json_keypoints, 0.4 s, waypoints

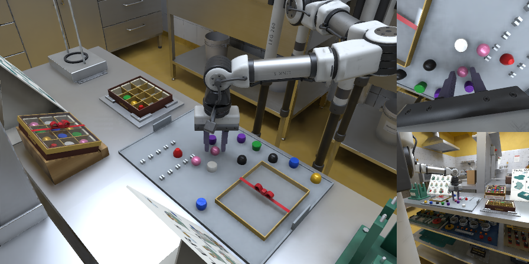R 700 19 35, -1 0 -100, 66 -75 -1, 34. Camera 1209 397 604, -59 -50 -63, -66 75 1
{"arm": {"points": [700.6, 18.7, 154.6, 682.3, 39.1, 34.8, 717.6, -1.2, 34.5]}}

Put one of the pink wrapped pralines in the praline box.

{"arm": {"points": [700.5, 18.7, 151.6, 683.2, 38.0, 31.8, 716.6, 0.0, 31.5]}}
